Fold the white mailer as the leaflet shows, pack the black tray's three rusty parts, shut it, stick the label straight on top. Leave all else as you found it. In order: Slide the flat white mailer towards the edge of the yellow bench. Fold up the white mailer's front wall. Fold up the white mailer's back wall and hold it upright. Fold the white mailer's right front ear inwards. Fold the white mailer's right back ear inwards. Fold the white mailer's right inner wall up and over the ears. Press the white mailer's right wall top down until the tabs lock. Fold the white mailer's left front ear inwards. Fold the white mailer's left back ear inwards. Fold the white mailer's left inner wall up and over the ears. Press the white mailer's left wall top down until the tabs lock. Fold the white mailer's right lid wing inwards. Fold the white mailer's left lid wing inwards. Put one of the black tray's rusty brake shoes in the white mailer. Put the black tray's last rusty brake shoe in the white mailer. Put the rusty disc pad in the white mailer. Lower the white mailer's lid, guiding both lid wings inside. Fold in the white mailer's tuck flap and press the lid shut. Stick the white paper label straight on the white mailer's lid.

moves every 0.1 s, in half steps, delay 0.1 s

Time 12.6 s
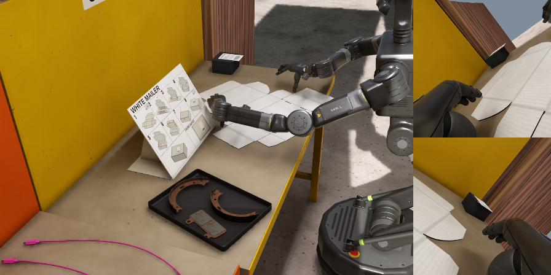C532 R582744766463585537440448561096t515489623i521606624m504606625r487607622l472604602e668716792 L502744695495585553508553415096t515512623i521394624m504394625r487393622l472396602e573718620

R512506497502498501500 L522508490500496500500t500501500
R527508495502494501500t503494498 L548508478502492501500
R535508496502490501500t501493498 L567508469502490501500t502503499
R530508501503486499500 L569508464503486499500t504505499e550558406
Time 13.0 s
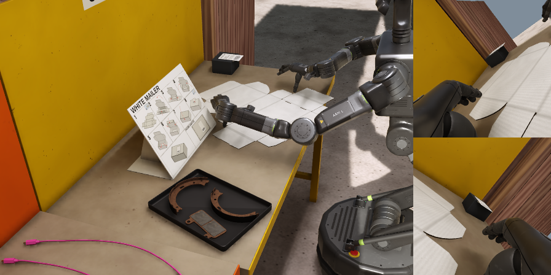C532 R585744766461585536439447560096t520492624i521606624m504606625r487607622l472604602e670716793 L507744693492585552510553416096t511508624i521394624m504394625r487393622l472396602e576723614

R519508507503484499500t495489496 L566508462501484498500t505507498
R511508509503482499500t493489496 L564508461501482498500t506508498
R509508509503480499500t492489496 L565508459501480498500t507509498
R507510508503478499500t491490496 L567508460502480496500t507509497
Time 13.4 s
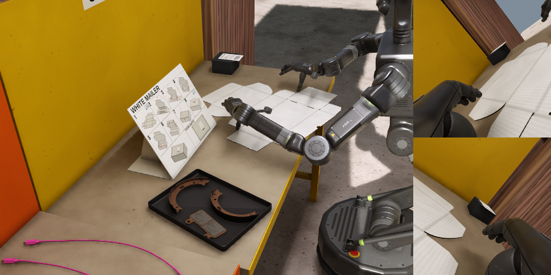C532 R587744766457585531433447553096t521489624i521606624m504606625r487607622l472604602e678713796 L519744685486585551519553417096t512508624i521394624m504394625r487393622l472396602e585732596

R506510507503478499500t490491496 L568510457502480496500t507509497
R504510506503478499500t490492496 L570510457503480499500t507510497
R502510505503478499500t490493496 L572510458501478498500t506510497
R499510502504476502500t490494497 L576510460501478498500
